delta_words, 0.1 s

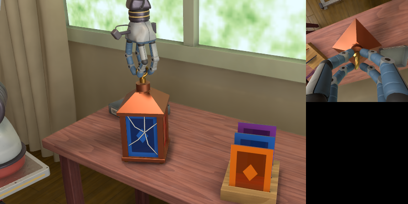R -48 373 1087, 0 100 1, -58 -1 82, 11, tips 19 -13 147, 18 14 147, -18 13 146, -18 -14 147. Base. Camera 658, -2 40 92, 100 4 0

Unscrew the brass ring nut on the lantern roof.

R up 4 ccw 19 close 1t500500500i500499499m500500500r500500500
